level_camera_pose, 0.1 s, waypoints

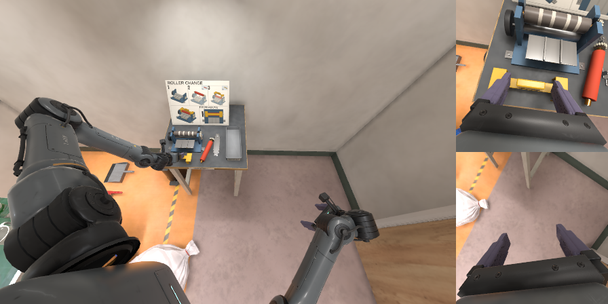R 361 696 119, -17 95 28, 76 -5 64, 94. L -319 784 477, 1 76 64, 100 2 -5, 82. Base. Head 48 58. Camera 854, 0 84 54, 100 0 0
R590674280483595528576495564094 L420696369501576564600502495082 B500500500 E500500

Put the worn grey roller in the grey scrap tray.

L421689373512577562596506474047
